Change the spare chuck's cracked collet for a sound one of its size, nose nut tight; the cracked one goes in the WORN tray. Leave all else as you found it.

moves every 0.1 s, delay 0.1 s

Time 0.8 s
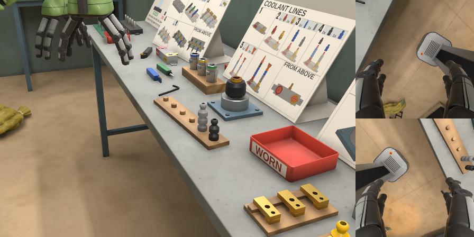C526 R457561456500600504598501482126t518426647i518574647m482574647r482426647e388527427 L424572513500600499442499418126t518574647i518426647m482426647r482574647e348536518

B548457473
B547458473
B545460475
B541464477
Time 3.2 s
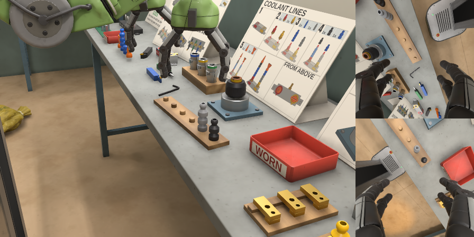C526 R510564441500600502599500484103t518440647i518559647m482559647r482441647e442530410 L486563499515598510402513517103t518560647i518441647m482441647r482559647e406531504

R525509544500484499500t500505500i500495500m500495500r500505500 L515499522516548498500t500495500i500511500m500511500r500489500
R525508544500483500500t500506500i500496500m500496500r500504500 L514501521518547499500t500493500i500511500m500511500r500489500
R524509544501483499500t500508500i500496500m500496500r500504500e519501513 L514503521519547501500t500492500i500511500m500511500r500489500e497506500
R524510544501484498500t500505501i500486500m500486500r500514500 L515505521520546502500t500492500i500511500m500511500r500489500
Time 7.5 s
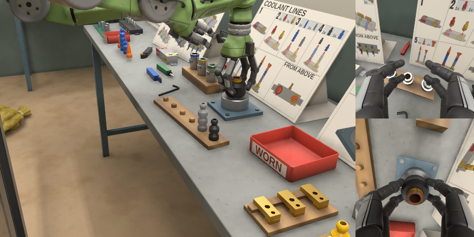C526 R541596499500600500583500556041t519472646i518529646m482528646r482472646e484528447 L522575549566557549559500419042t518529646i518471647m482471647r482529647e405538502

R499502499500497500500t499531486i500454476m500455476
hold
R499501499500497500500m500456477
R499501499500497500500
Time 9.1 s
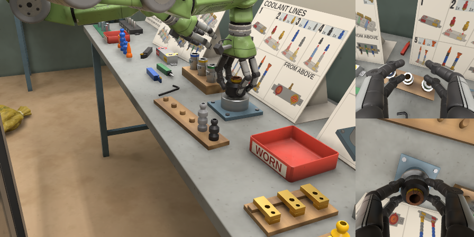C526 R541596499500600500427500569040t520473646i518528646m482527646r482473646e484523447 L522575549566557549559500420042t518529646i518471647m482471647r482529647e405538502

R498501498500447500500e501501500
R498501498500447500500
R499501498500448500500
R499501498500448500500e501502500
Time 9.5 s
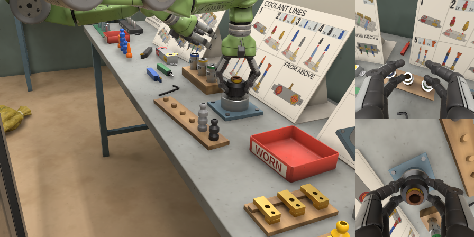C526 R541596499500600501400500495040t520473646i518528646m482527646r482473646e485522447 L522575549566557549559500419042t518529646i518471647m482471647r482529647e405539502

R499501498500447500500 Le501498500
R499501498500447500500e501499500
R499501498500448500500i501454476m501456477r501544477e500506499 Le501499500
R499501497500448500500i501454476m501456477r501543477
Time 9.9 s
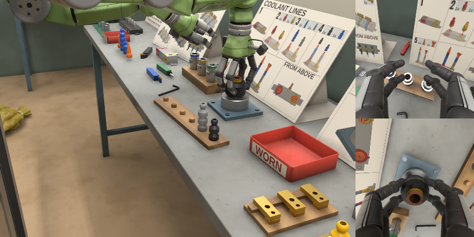C526 R541596499500600500426500432040t520473645i518528646m482527646r482473646e485521448 L522575549566557549559500419042t518529646i518471647m482471647r482529647e405539502

R499501498500448500500t498530487i501454476m501456477r501544477
R499501498500447500500i501454476m501456477r501544477e500502500 Le501499500
R499501498500447500500i501454476m501456477r501544477
R499501498500448500500i502454476m502456477r502544477
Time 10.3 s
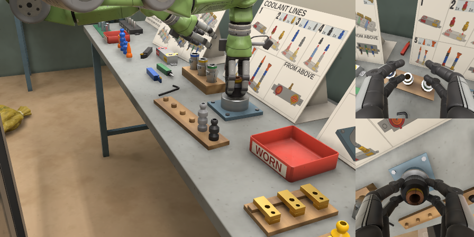C526 R541596499500600500506500400040t519473646i518528646m482527646r482473646e485522448 L522575549566557549559500419042t518529646i518471647m482471647r482529647e405539502

R500501498500448500500i502454476m502456477r502544477
R500501498500447500500i502454476m502456477r502544477
R499501498500447500500i502454476m502456477r502544477
R499501499500447500500i502454476m502456477r502544477
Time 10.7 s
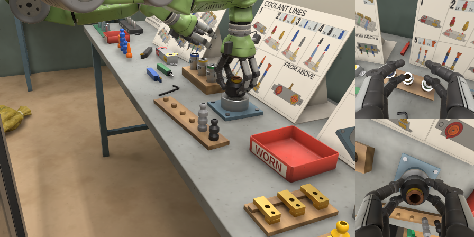C526 R541596499500600500569500427040t519473646i518528646m482527646r482473646e485520448 L522575549566557549559500419042t518529646i518471647m482471647r482529647e405538502

R499501499500448500500i502454476m502456477r502544477
R499501499500460500500i502454476m502456477r502544477
R499501499500480500500i502454476m502456477r502544477
Ri502454476m502456477r502544477
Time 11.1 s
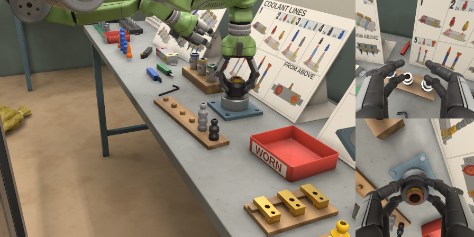C526 R541596499500600500600500494040t519473646i518528646m482527646r482473646e485518448 L522575549566557549559500419042t518529646i518471647m482471647r482529647e405538502

Ri502454476m502456477r502544477
Ri502454476m502456477r502544477
Rt499516495i501474491m501475492r501524492
R499501499500502500500t500501500i500499500m500499500r500501500
R499501499500503500500t500499500i500501500m500501500r500499500e501506500 Le501499500
R499501499500503500500t500499500i500501500m500501500r500499500e500507500
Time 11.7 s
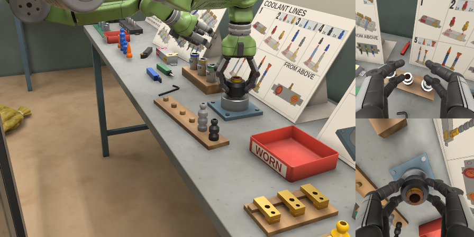C526 R541596499500600500600500495041t519472646i518529646m482528646r482472646e485517448 L522575549566557549559500419042t518529646i518471647m482471647r482529647e405538502

R499501499500503500500t500499500i500501500m500501500r500499500e500507500 Le501500500
R499501499500503500500t500498500i500502500m500502500r500498500e501506500 Le501499500
R499501499500515500500t500497500i500503500m500503500r500497500
R499500499500535500500t500497500m500503500
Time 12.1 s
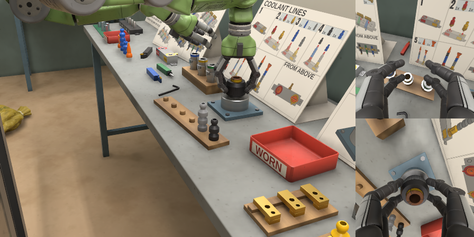C526 R541596499500600500600500491047t519469646i518532646m482531646r482470646e485520448 L522575549566557549559500420042t518529646i518471647m482471647r482529647e405538502

R499499499500548500500m500501500
R499499499500552500500m500501500r500498500
R499499499500553500500t499499500m500501500
R499499499500553500500r500498501
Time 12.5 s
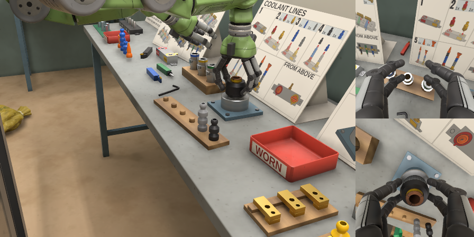C526 R541596499500600500574500433051t519467646i518534646m482533646r482467646e484523447 L522575549566557549559500419042t518529646i518471647m482471647r482529647e405538502

R499499499500553500500t499499501m500501501
R499499499500553500500m500501501
R499500499500553500500
R500500499500553500500
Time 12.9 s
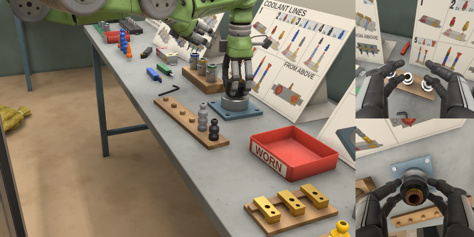C526 R541596499500600500503500400052t518466647i518534646m482534647r482465647e484526447 L522575549566557549559500419042t518529646i518471647m482471647r482529647e405538502

R500499499500553500500
R499499499500553500500
R499499499500552500500
R499499499500553500500
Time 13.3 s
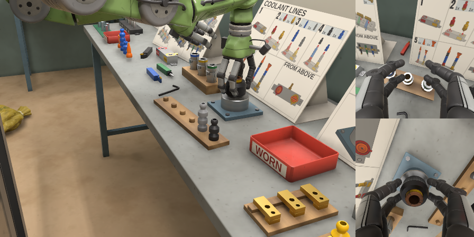C526 R541596499500600500430500429053t518466647i518534646m482534647r482465647e484530447 L522575549566557549559500419042t518529646i518471647m482471647r482529647e405538502

R499499499500553500500
R499500499500553500500
R499500500500553500500
R499499500500553500500
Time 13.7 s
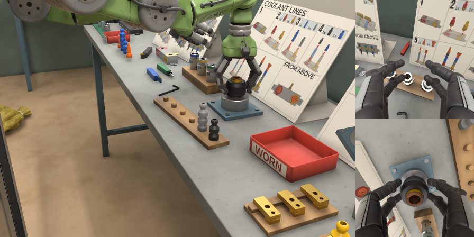C526 R541596499500600500400500502053t518466647i518534646m482534647r482465647e484533447 L522575549566557549559500419042t518529646i518471647m482471647r482529647e405538502

R499499499500552500500
R499499499500552500500
R499500499500553500500
R499500499500553500500
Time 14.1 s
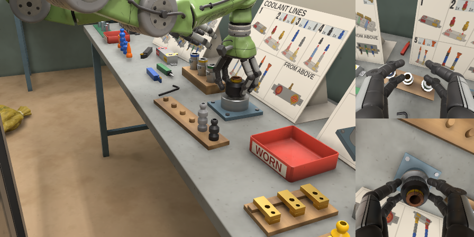C526 R541596499500600500431500573053t518466647i518534646m482534647r482465647e484535447 L522575549566557549559500419042t518529646i518471647m482471647r482529647e405538502

R500499499500541500500
R500499499500520500500
hold
hold
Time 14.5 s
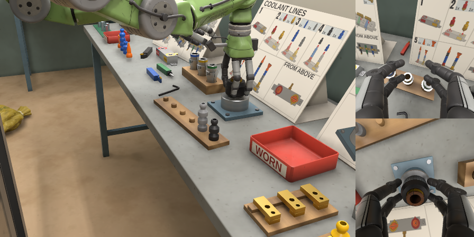C526 R541596499500600500483500598053t518466647i518534646m482534647r482465647e484536447 L522575549566557549559500419042t518529646i518471647m482471647r482529647e405538502

hold
R499499499500498500500t500506500i500495501m500494500r500506500
R499499499500497500500t500511500i500489501m500489500r500511500
R499499499500497500500t500505499i500493499m500493499r500507499
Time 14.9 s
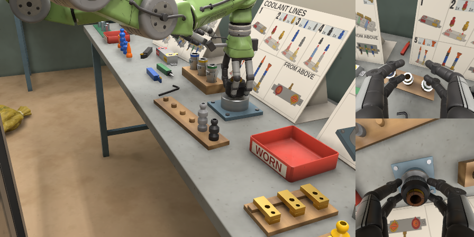C526 R541596499500600500481500598048t518468647i518532647m482532647r482467647e484536447 L522575549566557549559500419042t518529646i518471647m482471647r482529647e405538502

R499500499500494500500t500513496i500479494m500478494r500520494
R499500499500476500500t500526489i500462483m500461483r500536484
R499499499500457500500t500533485i500454476m500453475r500545476
R499499499500449500500
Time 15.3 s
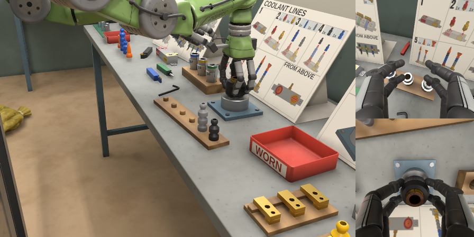C526 R541597499500600500456500590040t519473646i518528646m482528646r482472646e484536447 L522575549566557549559500419042t518529646i518471647m482471647r482529647e405538502

R499498498500447500500
R499498498500447500500m500455477
R499498498500447500500
R499498498501447500500e501492500
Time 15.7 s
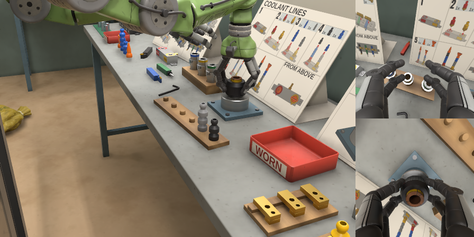C526 R541597499500600500405500531039t519473645i518528646m482528646r482473645e484534447 L522575549566557549559500420042t518529646i518471647m482471647r482529647e405538502

R499498498500447500500 Le501502500
R499498498500447500500
R499498498500447500500
R499498498500446500500
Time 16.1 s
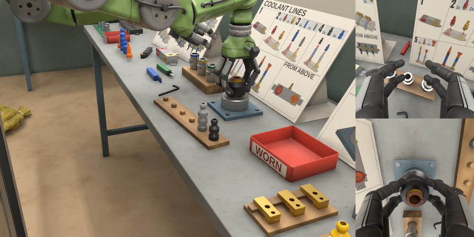C526 R541597499500600500412500453039t519473645i518528646m482528646r482473645e484532447 L522575549566557549559500419042t518529646i518471647m482471647r482529647e405539502

R499498498500446500500
R499498498501447500500
R499498498501447500500
R499498498500447500500e502490501 Le501501500
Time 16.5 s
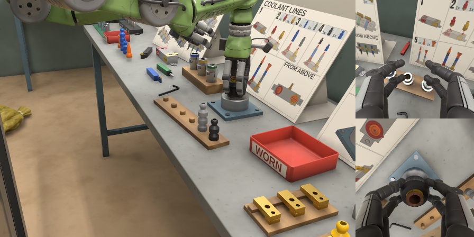C526 R541597499500600500474500403039t520473645i518528646m482528646r482472646e484529447 L522575549566557549559500419042t518529646i518471647m482471647r482529647e405538502

R499498498500447500500
R499498498500447500500
R499498498500447500500
R499498498500447500500
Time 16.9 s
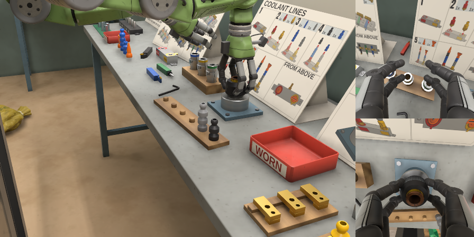C526 R541596499500600500543500410039t520473645i518528646m482528646r482472646e484526447 L522575549566557549559500419042t518529646i518471647m482471647r482529647e405539502

R499498498500447500500
R499498498500447500500
R499498498500451500500
R499498498500469500500
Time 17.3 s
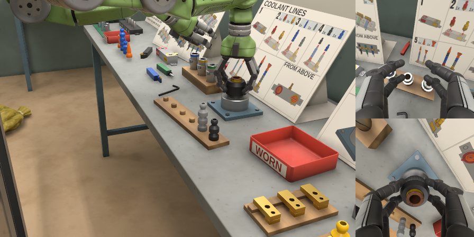C526 R541596499500600500597500478039t520473645i518528646m482528646r482473645e484523447 L522575549566557549559500419042t518529646i518471647m482471647r482529647e405539502

R499498498500489500500
hold
hold
R499498498500502500500t499516495i501475492m501475492r501524492
R499498498500503500500t500501500i500499500m500499500r500501500
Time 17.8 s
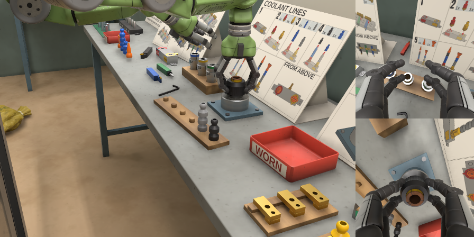C526 R541596499500600500600500496039t520473645i518528646m482528646r482473645e484523447 L522575549566557549559500419042t518529646i518471647m482471647r482529647e405539502

R499498498500503500500t500499500i500501500m500501500r500499500
R499498498500503500500t500499500i500501500m500501500r500499500
R499499498500504500500t500499500i500501500m500501500r500499500
R500499499500507500500t500498500i500501500m500501500r500498500
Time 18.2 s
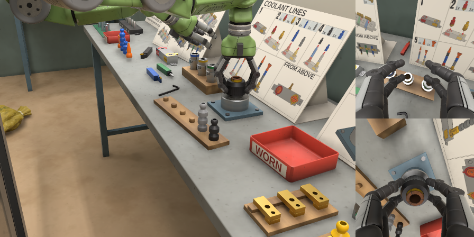C526 R541596499500600500600500494044t520471646i518530646m482531647r482471646e484523447 L522575549566557549559500419042t518529646i518471647m482471647r482529647e405539502

R499499499500524500500t500497500i500503500m500503500r500497500
R499499499500543500500m500502500r500497500
R499499499500552500500
R500499499500553500500m500501500
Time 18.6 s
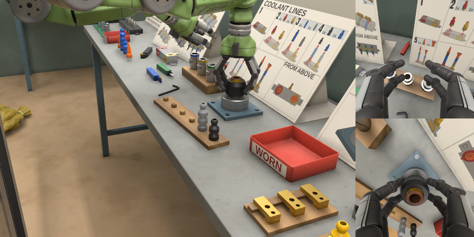C526 R541596499500600499591500458049t520468646i518533646m482533647r482468646e484524447 L522575549566557549559500419042t518529646i518471647m482471647r482529647e405539502

R500500499500553500500t499499500m500501500r500499500
R499499499500553499500r500499500e500504500
R499499499500553499500m500501500
R499499499500552500500t499499500m500501500
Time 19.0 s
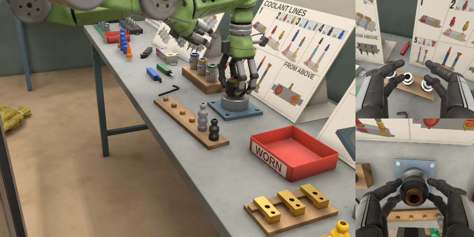C526 R541596499500600500532500405051t519467646i518534646m482533647r482467646e484526447 L522575549566557549559500419042t518529646i518471647m482471647r482529647e405539502

R499499499500553500500
R499500499500553500500r500499500
R499500499500553500500
R499499500500553500500t500499501r500499501
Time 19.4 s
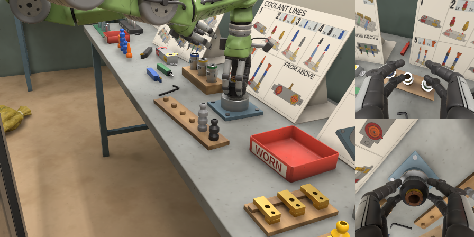C526 R541596499500600500454500411052t518466646i518534646m482534646r482466646e484529447 L522575549566557549559500419042t518529646i518471647m482471647r482529647e405539502

R499499500500553500500
R499499499500552500500
R499499499500553500500
R499499499500553500500
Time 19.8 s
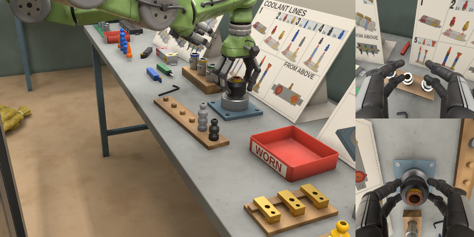C526 R541596499500600500404500471053t518465647i518534646m482534646r482465647e484532447 L522575549566557549559500419042t518529646i518471647m482471647r482529647e405539502

R499500499500553500500
R499500499500553500500
R500499499500553500500
R500499499500552500500
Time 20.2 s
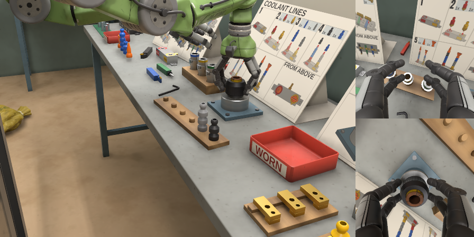C526 R541596499500600500409500541053t518465647i518534646m482534646r482465647e484534447 L522575549566557549559500419042t518529646i518471647m482471647r482529647e405539502

R499499499500553500500
R499499499500549500500
R499499500500530500500
R499499499500511500500
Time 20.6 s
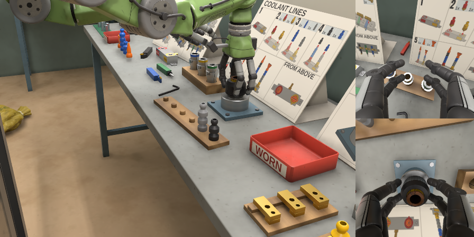C526 R541596499500600500465500594053t518465647i518534646m482534646r482465647e484536447 L522575549566557549559500419042t518529646i518471647m482471647r482529647e405539502

R499499499
hold
R499499499500499500500t500503500i500498500m500497500r500503500
R499499499500498500500t500509500i500492500m500492500r500509500
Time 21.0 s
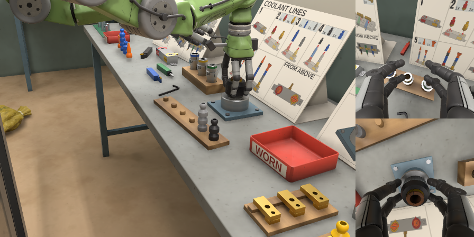C526 R541596499500600500483500599053t518465647i518534646m482534646r482465647e484536447 L522575549566557549559500419042t518529646i518471647m482471647r482529647e405539502

R499499499500498500500t500503500i500499500m500498500r500502500
R500499499500497500500t500509497i500486497m500486497r500514496
R500500499500494500500t500519493i500470490m500469489r500530489
R499500499500476500500t500531486i500455478m500454477r500545477
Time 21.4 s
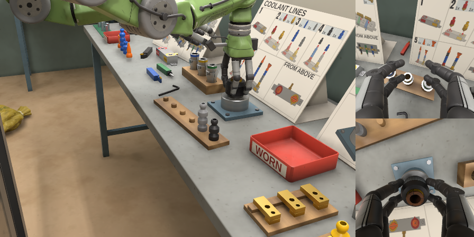C526 R541596499500600500480500598044t518471647i518530646m482531647r482470647e484536447 L522575549566557549559500419042t518529646i518471647m482471647r482529647e405539502

R499499499500457500500t500532486i500454476m500454476r500545476
R499498499500448500500r500545477
R499498498500447500500i500456477m500456477
R499498498500447500500t499530487r500544477
